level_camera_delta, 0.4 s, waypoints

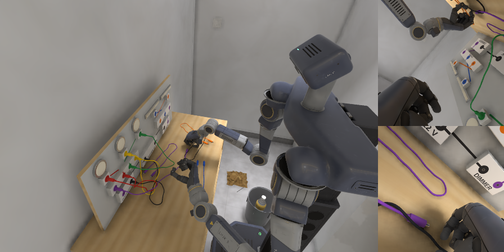R 41 873 963, 6 99 12, -90 0 43, 7, tips 17 31 107, 18 63 108, 6 43 74, -10 41 66, -21 40 59. L -46 647 598, -85 -19 49, -50 0 -86, 11, tips 18 -28 107, 17 -65 108, 6 -43 74, -10 -40 66, -21 -39 59. Base. Camera 878, 1 59 80, 100 -2 0

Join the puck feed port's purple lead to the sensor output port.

R500511499500500500493t500505500i500492500m500501499r500500500l500500499 L500500500500500500501t500500500i500500500m500500500r500499500l500500500 B500500500
